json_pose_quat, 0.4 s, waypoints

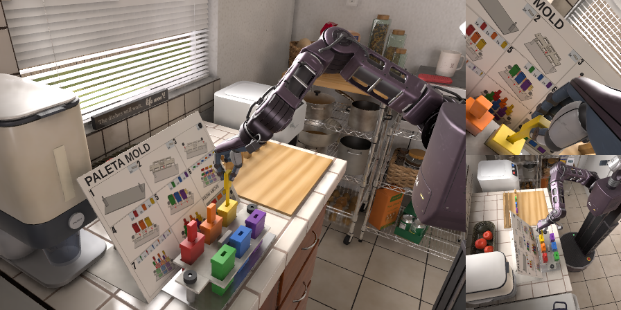R 546 34 194, 1 1 -100, 97 -23 1, 7, tips 12 28 104, 20 47 105, 5 49 105, -8 34 48, -18 34 43. Base. Camera 353 724 643, 22 -85 -48, -96 -27 3
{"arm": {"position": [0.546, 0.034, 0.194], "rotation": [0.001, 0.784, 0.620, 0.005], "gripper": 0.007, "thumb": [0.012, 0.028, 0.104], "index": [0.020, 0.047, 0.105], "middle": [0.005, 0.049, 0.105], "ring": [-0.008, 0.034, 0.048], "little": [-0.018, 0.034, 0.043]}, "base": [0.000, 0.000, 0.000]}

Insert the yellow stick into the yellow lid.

{"arm": {"position": [0.546, 0.033, 0.163], "gripper": 0.000, "thumb": [0.014, 0.045, 0.098], "index": [0.018, 0.038, 0.102], "middle": [0.005, 0.042, 0.102], "ring": [-0.009, 0.034, 0.048]}}
